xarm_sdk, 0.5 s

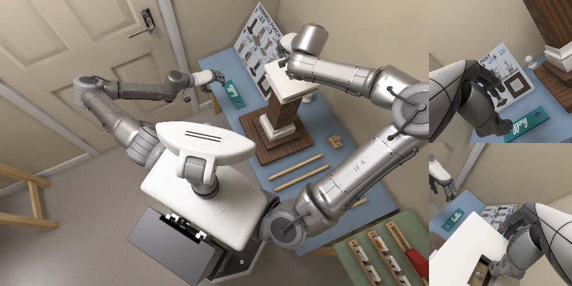R 596 10 1164, 9 -16 -98, 61 79 -8, 50, tips 13 18 134, 25 84 135, 6 84 136, -11 83 131. L 542 301 859, 31 -21 -93, -76 53 -37, 54, tips 13 -16 134, 25 -86 135, 6 -86 135, -11 -86 131. Base. Camera -39 -141 1997, 27 25 -93, 51 -86 -8
right.set_servo_cartesian([596.4, 9.5, 1163.6, -175.5, 9.8, 143.2])
right.set_gripper_position(409)
right.move_thumb(13.2, 17.9, 134.2)
right.move_index(24.8, 83.8, 135.4)
right.move_middle(6.4, 84.0, 135.5)
right.move_ring(-11.2, 83.3, 130.9)
left.set_servo_cartesian([542.3, 300.8, 859.4, -158.2, 0.1, -125.0])
left.set_gripper_position(439)
left.move_thumb(13.0, -16.2, 133.7)
left.move_index(25.4, -85.8, 135.1)
left.move_middle(6.2, -86.0, 135.4)
left.move_ring(-11.0, -85.9, 131.4)
base.move(0.0, 0.0, 0.0)

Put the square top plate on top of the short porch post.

right.set_servo_cartesian([596.3, 9.3, 1152.8, -175.4, 9.7, 143.2])
right.set_gripper_position(285)
right.move_thumb(14.2, 47.8, 127.2)
right.move_index(23.7, 67.9, 132.4)
right.move_middle(6.1, 75.0, 133.5)
right.move_ring(-11.6, 78.9, 130.3)
left.set_servo_cartesian([542.2, 300.7, 859.5, -158.2, 0.1, -125.0])
left.move_thumb(13.1, -16.5, 133.7)
left.move_index(25.4, -85.6, 135.1)
left.move_middle(6.3, -85.4, 135.3)
left.move_ring(-11.0, -85.6, 131.4)
